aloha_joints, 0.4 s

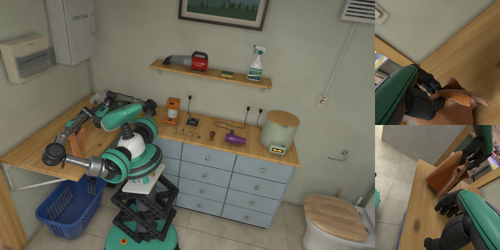R joints 114 75 -65 125 124 -80 -18, 388 -170 1023, 0 0 -100, 26 96 0, 56, tips 15 12 124, 21 82 125, 4 82 125, -13 83 121, -28 85 110. L joints 135 35 -81 119 82 -99 86, 458 39 1056, 8 1 -100, -99 -7 -8, 6, tips 17 -41 122, 21 -62 126, 4 -61 126, -13 -55 122, -28 -55 109. Torso joints 139. Base. Camera -540 1129 2011, 20 -83 -52, -95 -30 10
[2.356, 0.612, -1.417, 2.080, 1.433, -1.732, 1.496, 0.06, 0.017, -0.041, 0.122, 0.021, -0.062, 0.126, 0.004, -0.061, 0.126, -0.013, -0.055, 0.122, -0.028, -0.055, 0.109, 1.984, 1.316, -1.134, 2.178, 2.163, -1.397, -0.319, 0.58, 0.015, 0.012, 0.124, 0.021, 0.082, 0.125, 0.004, 0.082, 0.125, -0.013, 0.083, 0.121, -0.028, 0.085, 0.110, 0.139, 0.000, 0.000, 0.000]

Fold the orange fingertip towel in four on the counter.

[2.405, 0.603, -1.372, 2.091, 1.450, -1.776, 1.510, 0.00, 0.018, -0.065, 0.111, 0.020, -0.043, 0.119, 0.004, -0.050, 0.121, -0.013, -0.054, 0.121, -0.028, -0.055, 0.109, 1.984, 1.316, -1.134, 2.178, 2.163, -1.397, -0.319, 0.58, 0.015, 0.011, 0.124, 0.021, 0.083, 0.125, 0.004, 0.082, 0.125, -0.013, 0.083, 0.121, -0.028, 0.085, 0.110, 0.139, 0.000, 0.000, 0.000]
